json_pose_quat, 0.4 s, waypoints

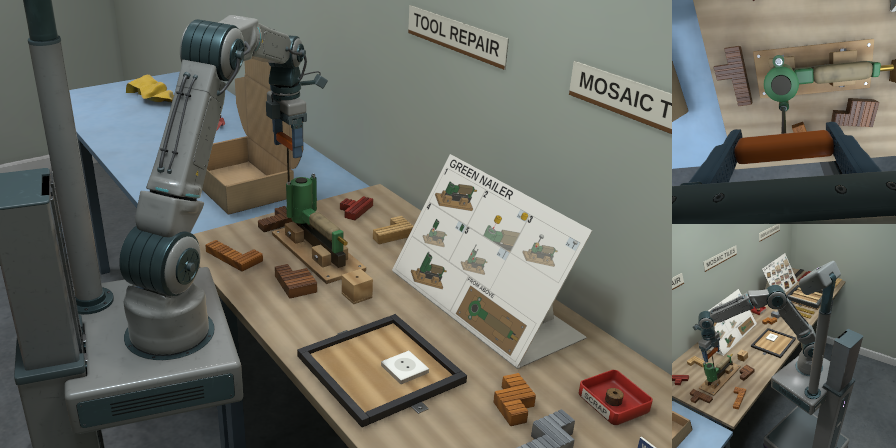R 401 428 261, 0 -1 -100, 23 -97 1, 83. Base. Camera -5 -1241 980, 26 84 -48, 95 -30 0
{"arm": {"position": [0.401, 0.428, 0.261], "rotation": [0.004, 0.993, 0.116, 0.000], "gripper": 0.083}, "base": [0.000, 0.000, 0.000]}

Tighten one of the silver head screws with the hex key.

{"arm": {"position": [0.401, 0.429, 0.260], "rotation": [0.006, 0.947, -0.323, 0.005], "gripper": 0.073}}
